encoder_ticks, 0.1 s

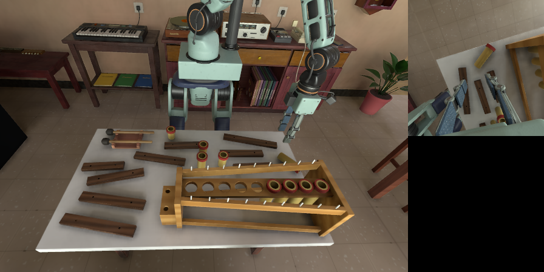R joints -52 36 -10 112 9 33 -53, 360 310 882, 0 -2 -100, 100 -2 0, 53. Torso joints 393. Base. Camera 882 -42 1376, -71 6 -71, 3 100 5
1459,2462,1935,3317,2154,2427,1445,53,393,0,0,2048

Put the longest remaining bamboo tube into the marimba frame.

1422,2510,1898,3249,2161,2481,1523,51,393,0,0,2048
